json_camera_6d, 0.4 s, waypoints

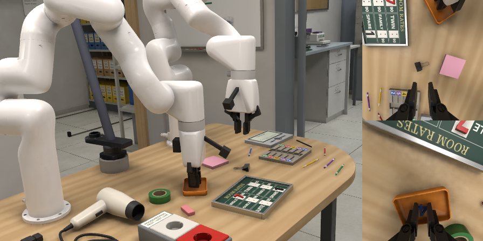R 39 167 1159, 6 97 25, -26 26 -93, 16. L 195 17 1267, 1 98 18, -82 -9 57, 21. Camera 490, -6 -97 -25
{"right": {"position": [0.039, 0.167, 1.159], "rotation": [0.964, 0.007, -0.266, -0.259, 0.260, -0.930], "gripper": 0.016}, "left": {"position": [0.195, 0.017, 1.267], "rotation": [-0.575, 0.155, -0.803, -0.818, -0.092, 0.568], "gripper": 0.021}}

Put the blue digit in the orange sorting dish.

{"right": {"position": [0.039, 0.167, 1.159], "rotation": [0.964, 0.007, -0.266, -0.258, 0.260, -0.930], "gripper": 0.026}, "left": {"position": [0.195, 0.017, 1.266], "rotation": [-0.576, 0.156, -0.802, -0.817, -0.094, 0.568], "gripper": 0.021}}
